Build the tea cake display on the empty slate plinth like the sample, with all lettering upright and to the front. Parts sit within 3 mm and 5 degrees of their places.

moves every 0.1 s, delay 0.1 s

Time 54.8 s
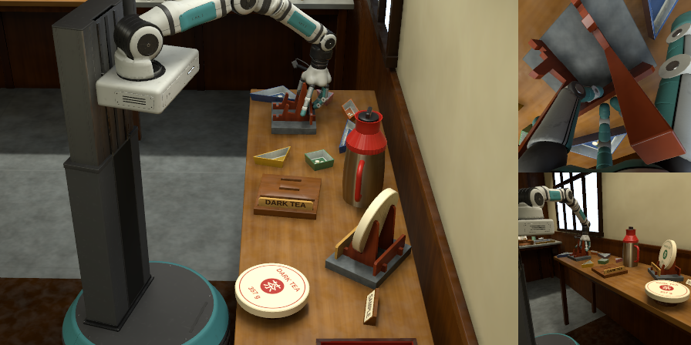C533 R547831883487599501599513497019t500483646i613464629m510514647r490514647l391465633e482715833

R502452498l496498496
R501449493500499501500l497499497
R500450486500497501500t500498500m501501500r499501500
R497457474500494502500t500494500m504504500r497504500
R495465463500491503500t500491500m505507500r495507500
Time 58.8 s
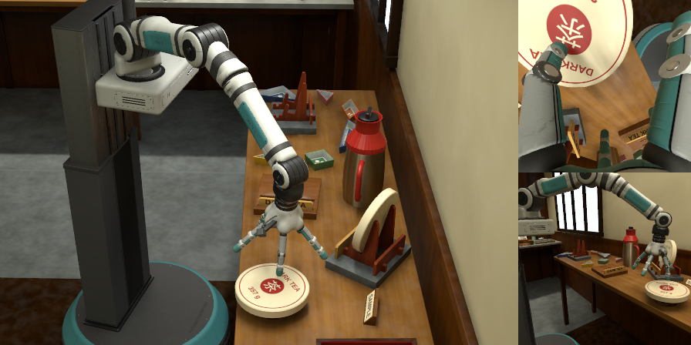C533 R512826651493599510497490599158t500410646i613463629m553573647r447573647l387464629e462715715

R492507458493488495500
R494505471495491496500
R495503482496494497500
R498501492
hold
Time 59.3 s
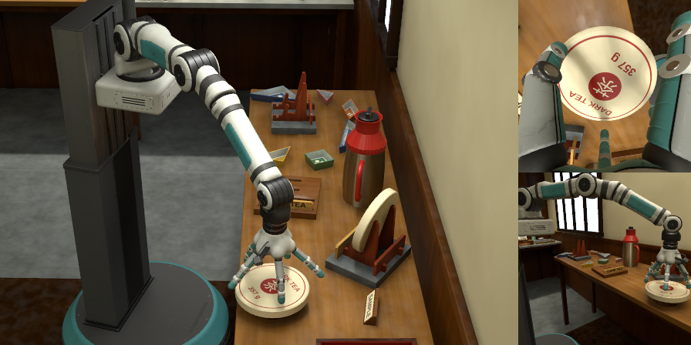C533 R508829633500600501479499598158t500410646i613463629m553573647r447573647l387464629e458724711

R500500502
hold
hold
hold
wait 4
R500500503
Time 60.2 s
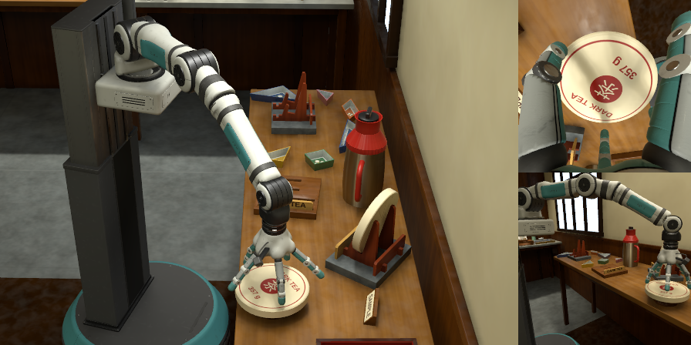C533 R508829633500600500479500598158t500410646i613463629m553573647r447573647l387464629e458724711

hold
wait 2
Rt500499500m500501499r499501499
Rt500492496m505506496r495506496
Rt500482490m511514490r489515490
Rt500476484m514519485r486520485
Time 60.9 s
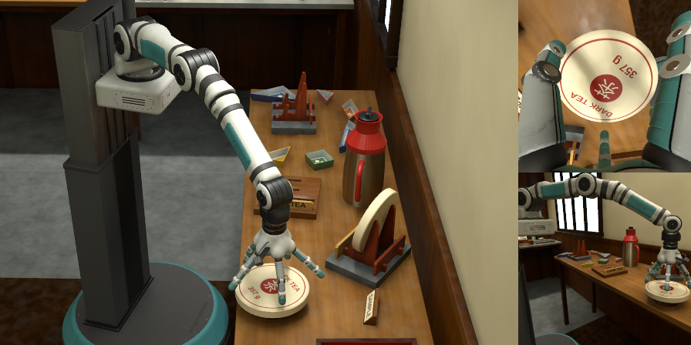C533 R509829633500600500479500598158t500402642i613463629m557579643r442579643l387464629e458724711

Rt500481484m512517485r488517485
hold
hold
Rt500499499
hold
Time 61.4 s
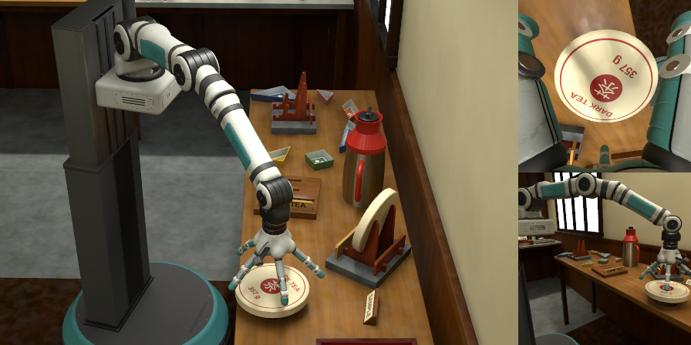C533 R509829633500600500479500598158t500383627i613463629m569595629r431595629l387464629e458724711

R499501501
R499504501
R498509501
R498515501
R498518501
R499519501
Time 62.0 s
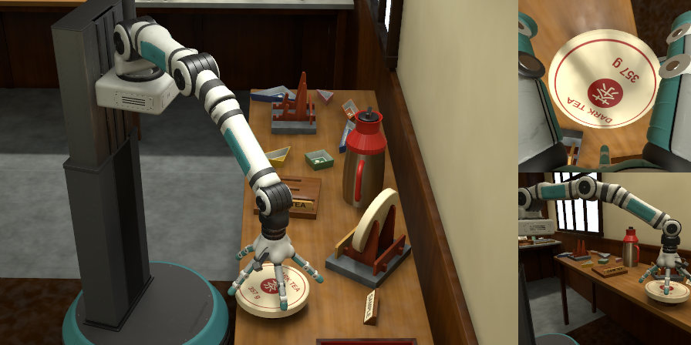C533 R508835633500600500479500598158t500383627i613463629m569595629r431595629l387464629e458729710

R499518501
R499514501
R499510501
R499507502
R500504501
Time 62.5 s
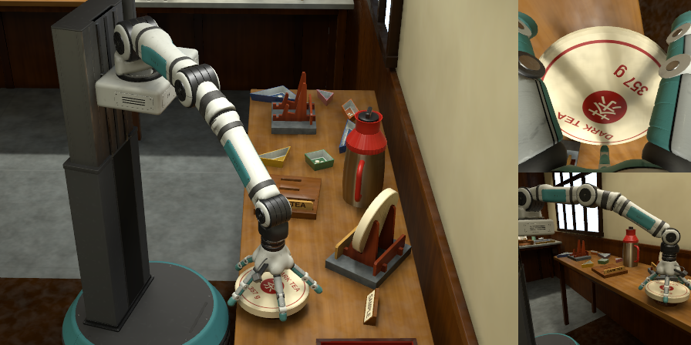C533 R508843634500600500479500598158t500383627i613463629m569595629r431595629l387464629e458735710

hold
hold
Rt500501501i498500501m499499501r501499501l502500501
Rt500505504i494502503m497495503r503495503l506502503
Rt500508507i491503505m494492506r506492506l509503505
Rt500511509i490503506m494491507r506491507l510503506
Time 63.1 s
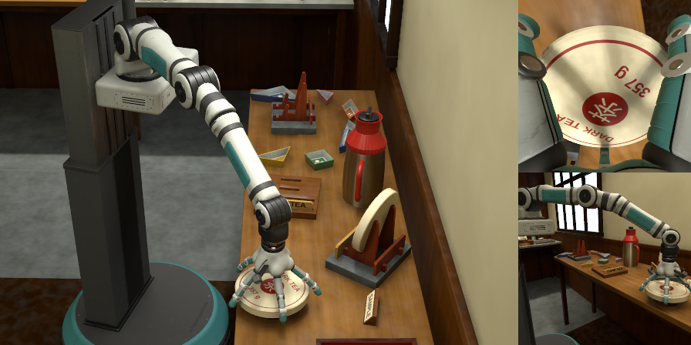C533 R508843633500600500479500598158t500387631i607465633m566590633r434590633l393465633e458736710

Rt500511509i490503507m494491507r506492507l510503507
Rt500511509i489503508m493491508r507491508l511503508
Rt500511507i502500498m501502498r501499500l501500501
Rt500504502i491503505m495493505r506492505l509503505
Rt500504501i490503505m494491505l509503504
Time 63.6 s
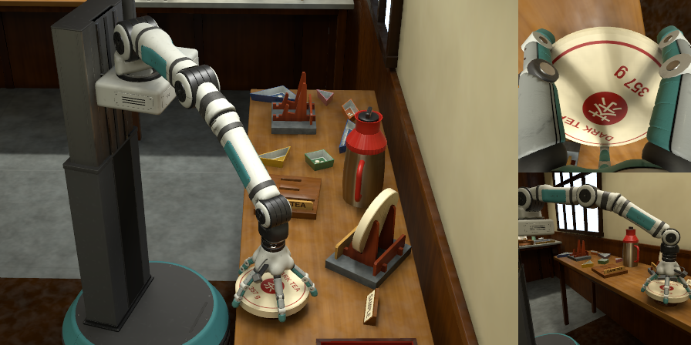C533 R508843633500600500479500598158t500397639i601467636m563587636r438586636l400468637e458735710

Rt500502500m493490507r506491506
Rm494491505r505492505l506502503
hold
Rt500503502i491504505m494492505r506492505l507503504
Rt500505502i490505505m494492505r507491505l509504505
R499498501t500506503i489506506m493491506r508490506l510505506
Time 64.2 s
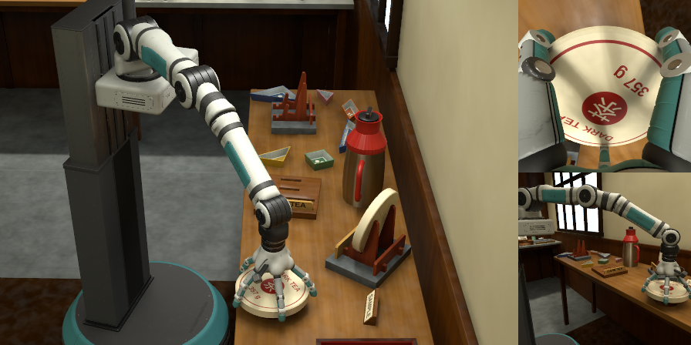C533 R508843634500600500479500598158t500397638i599467637m561584637r439584637l401467637e458736710

R500494502500500500500t500506503i488506506m493489506r508489506l512505506
R502488509500501501500t500506503i487506507m492488507r509489507l513506507
R504482518499503503500t500507503i486506507m491487507r510487507l514506507
R505480533499506505500t500508504i484507508m490486508r510487508l515507507
R506481546498508506500t500509504i483508509m489485508r511485508l516507508
